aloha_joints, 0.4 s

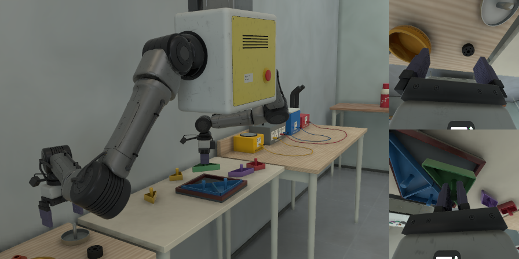R joints 3 51 -26 103 48 -82 -7, 378 -395 873, 0 1 -100, 55 -84 -1, 14. L joints -7 43 -9 114 41 -95 22, 346 383 905, 0 0 -100, 0 -100 0, 94. Torso joints 495. Base. Camera -602 995 1357, 59 -79 -19, -81 -59 -4
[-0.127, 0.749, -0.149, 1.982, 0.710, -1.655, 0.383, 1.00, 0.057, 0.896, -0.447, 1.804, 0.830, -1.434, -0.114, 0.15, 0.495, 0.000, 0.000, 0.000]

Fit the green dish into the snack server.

[-0.126, 0.749, -0.149, 1.982, 0.710, -1.656, 0.383, 1.00, 0.047, 0.886, -0.434, 1.734, 0.826, -1.393, -0.104, 0.09, 0.496, 0.000, 0.000, 0.000]
